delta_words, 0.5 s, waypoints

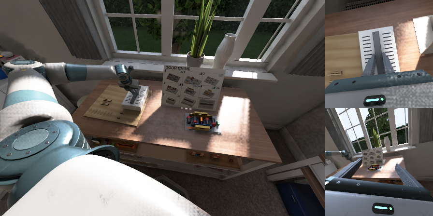R 499 336 -99, -17 7 98, 91 38 13, 128. L -208 564 632, 7 92 39, 98 0 -17, 25. Base. Head 30 50. Camera 651, 0 76 65, 100 0 0

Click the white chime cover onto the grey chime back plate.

R right 0 tipaway 0 L right 5 up 57 near 6 cw 1 close 25 B500500500 E500500
